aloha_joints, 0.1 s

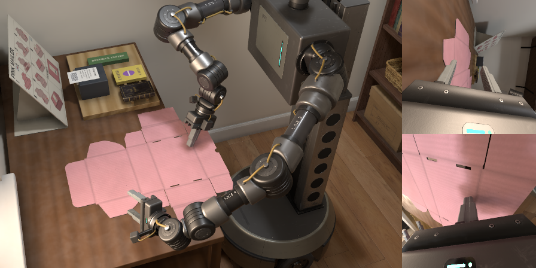R joints 91 -10 -116 111 -69 -36 100, 437 54 801, 44 18 -88, -83 -30 -48, 0. L joints 66 41 -91 45 -5 59 -42, 711 304 863, 38 -90 -23, -16 -31 94, 56. Torso joints 685. Base. Camera 871 1309 2096, -26 -68 -69, -94 34 2
[1.159, 0.711, -1.589, 0.793, -0.086, 1.030, -0.734, 0.51, 1.588, -0.176, -2.025, 1.933, -1.204, -0.635, 1.749, 0.00, 0.685, 0.000, 0.000, 0.000]

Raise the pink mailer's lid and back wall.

[1.155, 0.709, -1.585, 0.790, -0.083, 1.029, -0.734, 0.51, 1.572, -0.174, -2.035, 1.917, -1.190, -0.644, 1.726, 0.00, 0.684, 0.000, 0.000, 0.000]
